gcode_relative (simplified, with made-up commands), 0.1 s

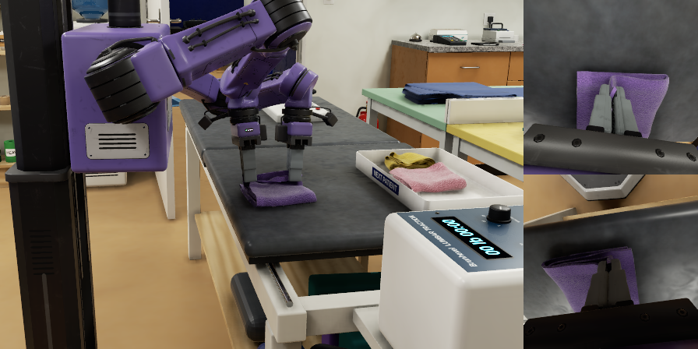R 300 107 40, 9 -15 -98, -12 98 -16, 5. L 402 107 40, -5 -16 -99, 11 -98 15, 7. Base. Camera 180 -1250 439, 10 95 -28, 99 -11 1

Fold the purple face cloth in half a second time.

T1 G91 G1 X0.0 Y0.0 Z0.0 A0.0 B0.0 C0.0 S4.3
T2 G91 G1 X-0.3 Y0.4 Z1.0 A0.0 B0.0 C0.0 S4.7
